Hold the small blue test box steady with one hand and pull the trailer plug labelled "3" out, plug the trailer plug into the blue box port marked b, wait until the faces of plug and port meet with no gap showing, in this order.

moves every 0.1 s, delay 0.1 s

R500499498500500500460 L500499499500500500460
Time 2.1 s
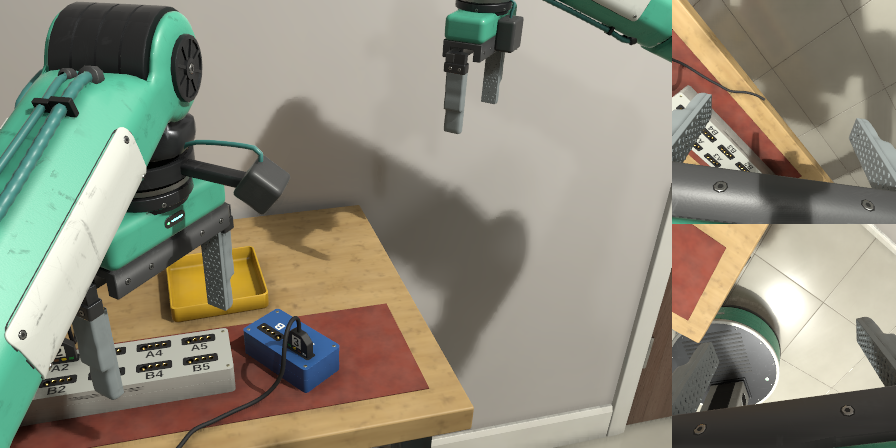C530 R542577453500600500552500585110e626562459 L467588353500600500448500414110e456566267

R498501496501499501460 L502500502500498500460
R494504491501498503460e502495500 L504501507500494500460e500495507
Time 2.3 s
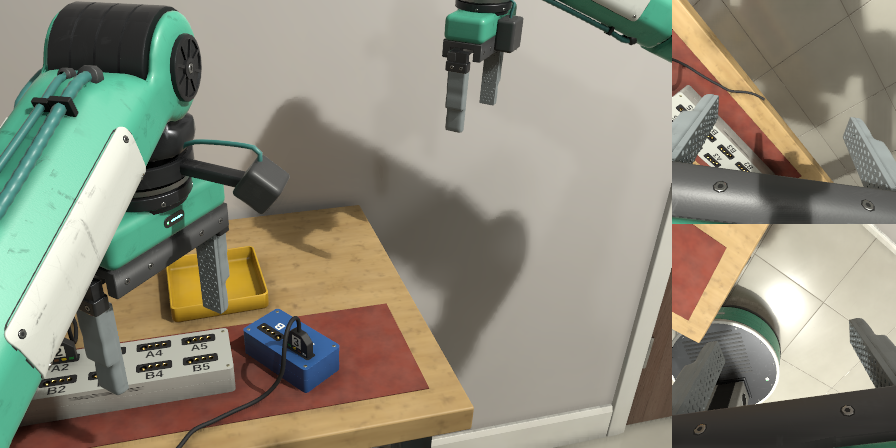C530 R542578453499600500552500585089e626562459 L467587353500600500449500414089e456566267

R487509483502495507460e506490501 L508503517500487499472e501489515
R479515474504491512460e505494500 L512505529501480499500e502483524
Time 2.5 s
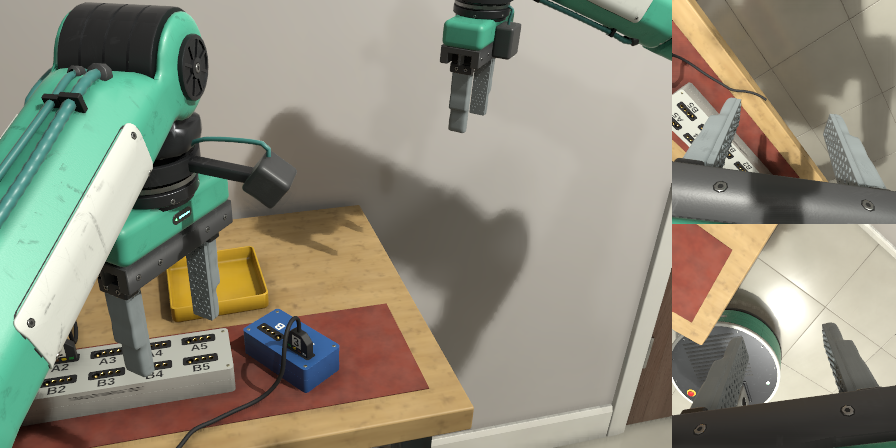C530 R540579450496600501550501587049e627561459 L468588355500600500454500411055e456565269

R475520469504489515461 L514507536501476499500e504479529
R473522467504489515500 L514508537501474499500e506481531
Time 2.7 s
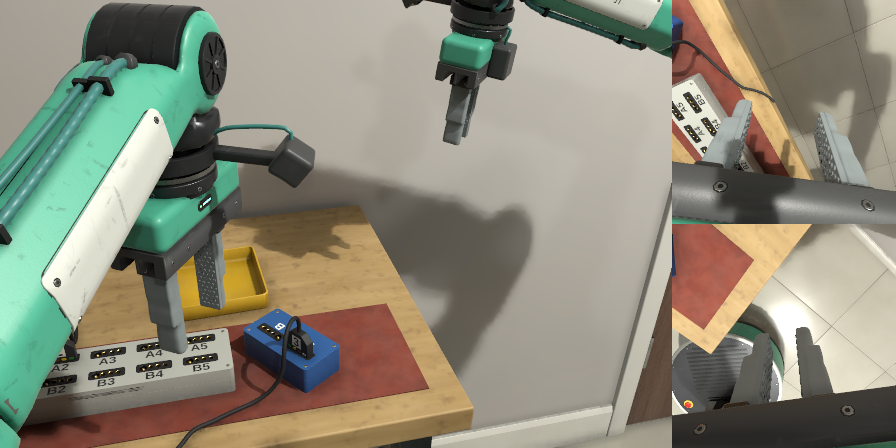C530 R535583444486599504543502590009e628560459 L471590363501600500470500405050e457561273

R472522467504489515500 L514509537501473498500e509492533
R472522467504489516500 L514511536501474498500e512502535
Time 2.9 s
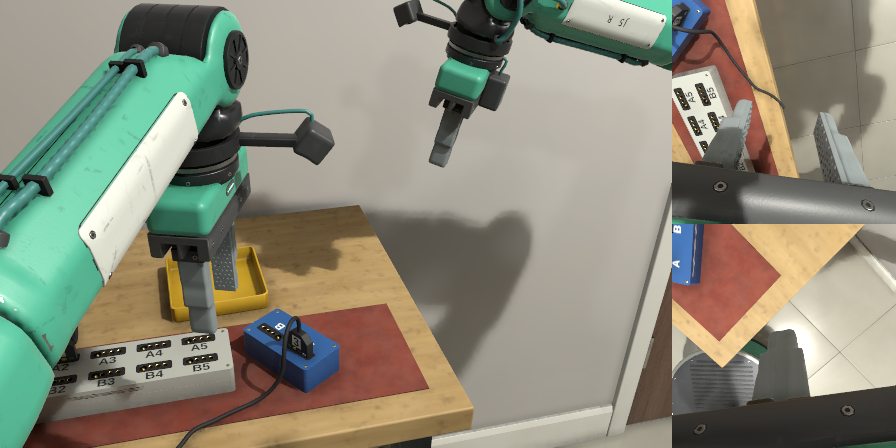C530 R529589437475597505535504594000e628562458 L474592371502600500490500401050e458557280

R473523468504489516500 L514512536501474499500e514506535
R473524468504489515500 L514513535501474499500e515508533
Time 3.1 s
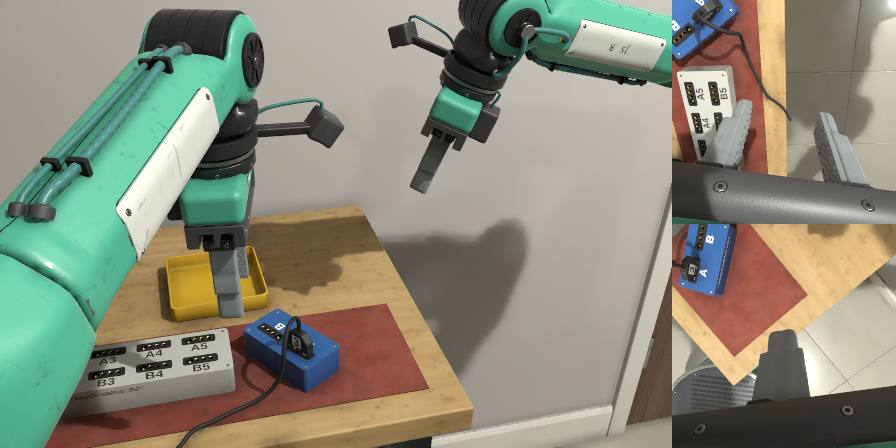C530 R523594431464593506527505596000e627565458 L477595380503600501510501400050e460557287

R473525470504489515500 L514515535501474499500e516508531
R472526471505489516500 L513518534501474499500
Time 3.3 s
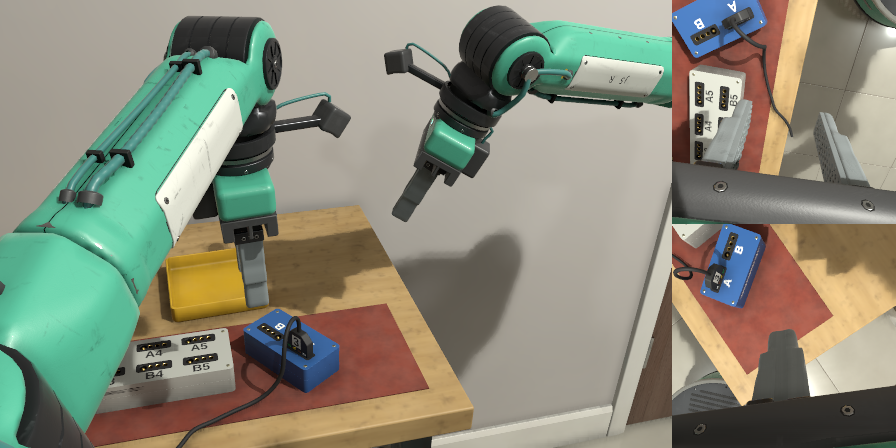C530 R517599424454588505518504598000e626569457 L480598388504600502529501404050e463558295

R473529473505489516500 L513521532501474499500
R474530476504489516500 L511525529501475499500
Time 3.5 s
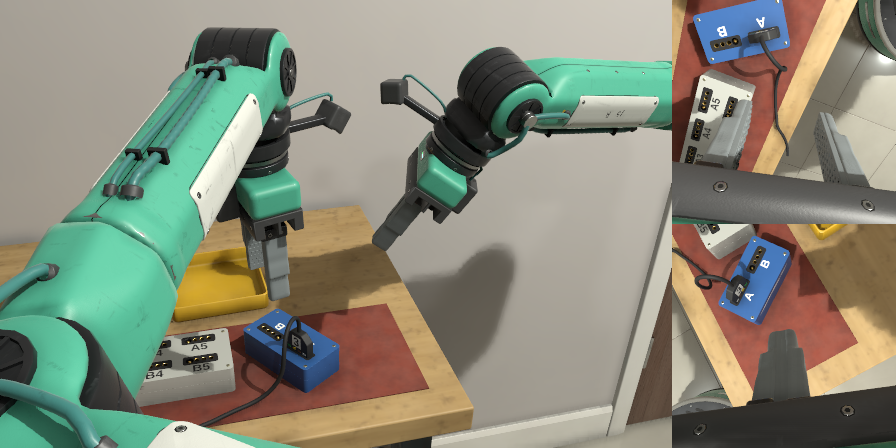C530 R511606418443582504510502600000e625573456 L483602395504600503548500412050e467560301

R478529481504490514500 L509526522501477499500
R483525487503492511500 L506524513501481499500
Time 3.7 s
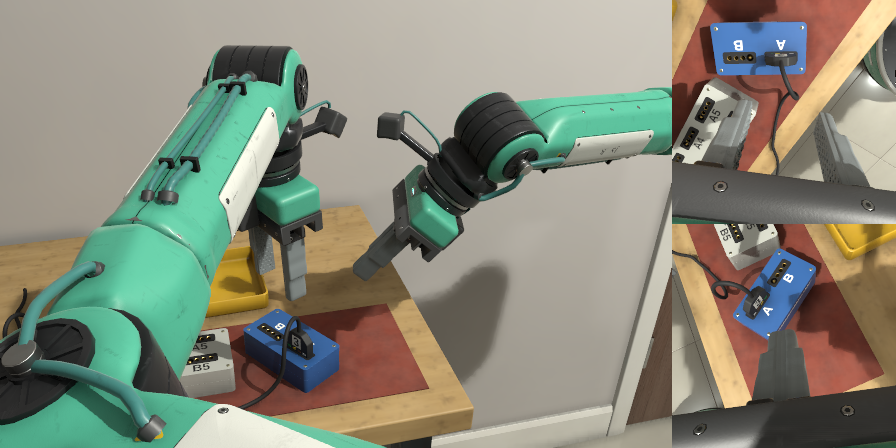C530 R506612414434575501501500600000e624579455 L485608402505600504563500423050e471563307

R488518492502495507500 L503518506501488500500
R493512496 L501512502
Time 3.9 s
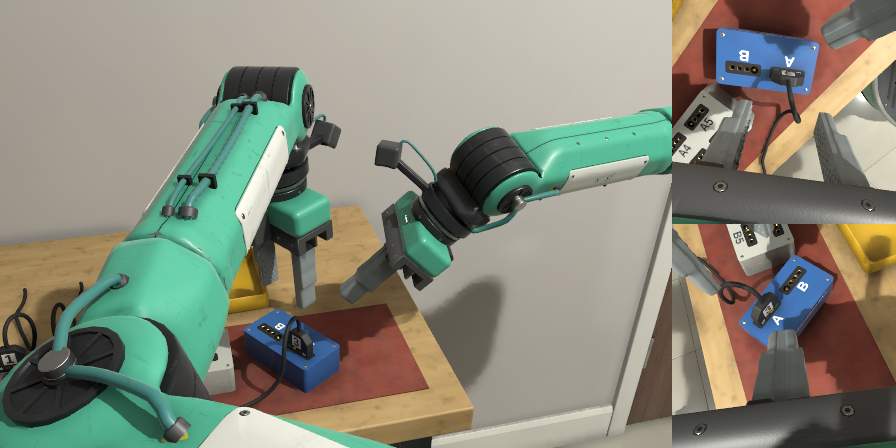C530 R502618411429571498496498600000e624583453 L486613404505600505573500431050e473566310

R497506498 L501506500
hold
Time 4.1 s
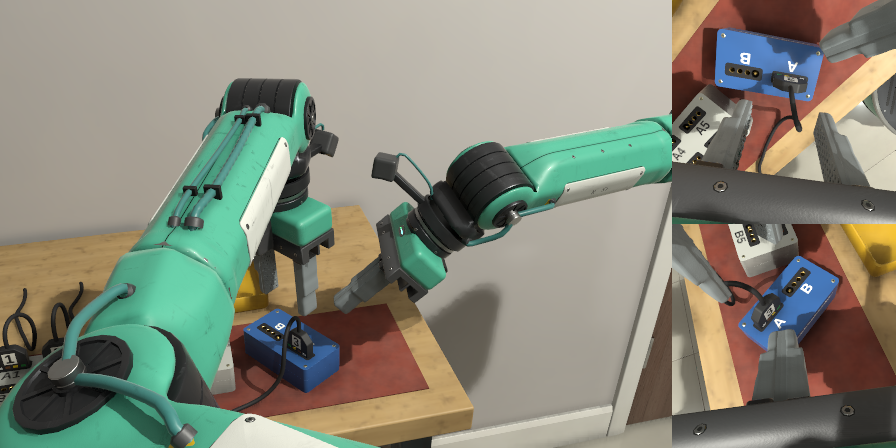C530 R501620411428570498495498600000e623585453 L486615405504600505574500433050e474568310

R500500499
hold
hold
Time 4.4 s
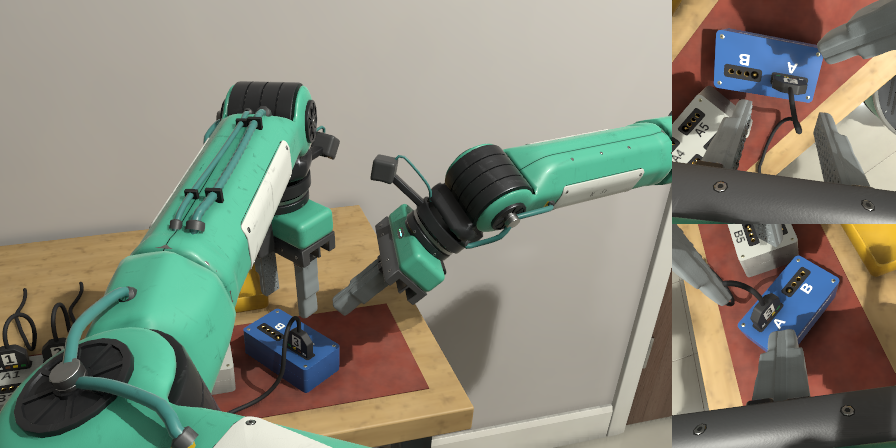C530 R501620411428570498495498600000e623586452 L486616405504600505574500433050e474568310

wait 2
R501498498 L501498498
L501498497
hold
